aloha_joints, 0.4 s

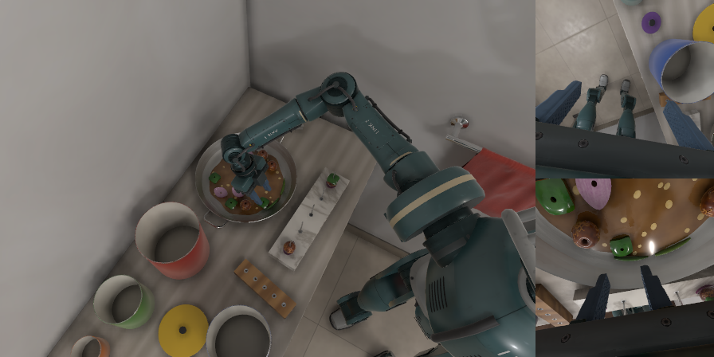R joints 26 89 -52 85 -70 81 -135, 287 -516 74, -24 33 -91, -82 -57 1, 42. L joints 98 9 -82 76 96 -101 69, 480 -11 302, 0 0 -100, 0 -100 0, 110. Torso joints 480. Base. Camera 474 -89 1083, -20 -41 -89, -91 42 1
[1.712, 0.150, -1.427, 1.332, 1.670, -1.764, 1.203, 1.00, 0.462, 1.562, -0.911, 1.478, -1.220, 1.422, -2.362, 0.38, 0.480, 0.000, 0.000, 0.000]

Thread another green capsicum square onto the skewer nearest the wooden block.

[1.712, 0.149, -1.427, 1.331, 1.670, -1.764, 1.203, 1.00, 0.436, 1.511, -0.932, 1.429, -1.237, 1.371, -2.373, 0.38, 0.479, 0.000, 0.000, 0.000]
